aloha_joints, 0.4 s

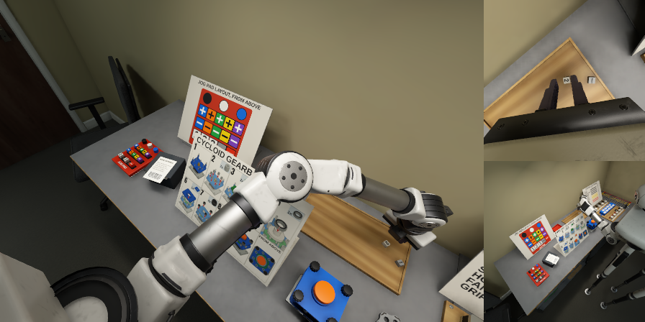R joints 4 107 125 64 70 53 -39, 872 -354 82, 31 -14 -94, -40 -92 0, 25. Torso joints 683. Base. Camera 336 -153 727, 53 42 -74, 64 -77 2
[0.071, 1.873, 2.174, 1.110, 1.226, 0.924, -0.682, 0.23, 0.683, 0.000, 0.000, 0.000]

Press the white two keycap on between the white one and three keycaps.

[0.077, 1.805, 2.198, 1.100, 1.261, 0.866, -0.681, 0.23, 0.683, 0.000, 0.000, 0.000]
